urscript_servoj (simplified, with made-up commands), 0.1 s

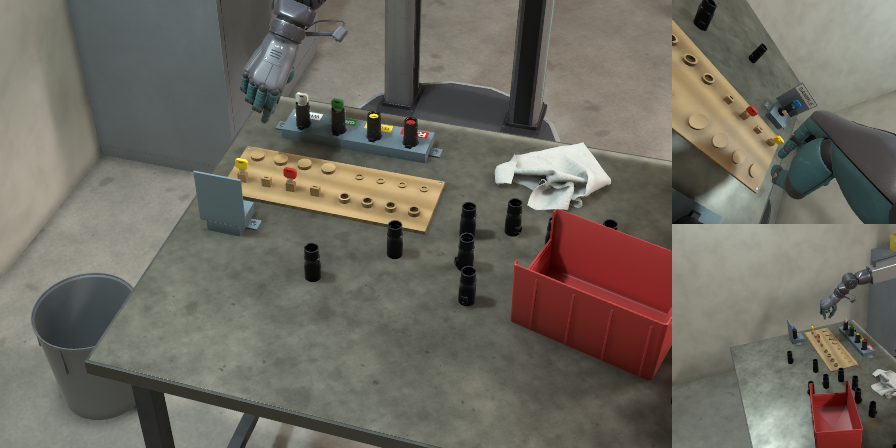R joints 11 81 186 -9 -42 -9, 805 -160 101, -1 -26 -97, 100 -3 0, 0, tips 15 34 121, 16 62 122, 6 36 86, -9 31 78, -18 32 70. Torso joints 676. Base. Camera 2237 465 1192, -71 -25 -66, -31 95 -3
servoj([0.1844, 1.4064, 0.186, -0.1653, -0.7345, -0.1616])
rq_move(255)
set_thumb([0.015, 0.034, 0.121])
set_index([0.016, 0.062, 0.122])
set_middle([0.006, 0.036, 0.086])
set_ring([-0.009, 0.031, 0.078])
set_little([-0.018, 0.032, 0.070])
set_torso([0.676])
set_base([0.000, 0.000, 0.0000])

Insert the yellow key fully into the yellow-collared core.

servoj([0.1965, 1.3931, 0.238, -0.1390, -0.7085, -0.1989])
set_thumb([0.017, 0.047, 0.116])
set_index([0.018, 0.048, 0.118])
set_middle([0.006, 0.035, 0.083])
set_ring([-0.009, 0.030, 0.074])
set_little([-0.016, 0.031, 0.066])
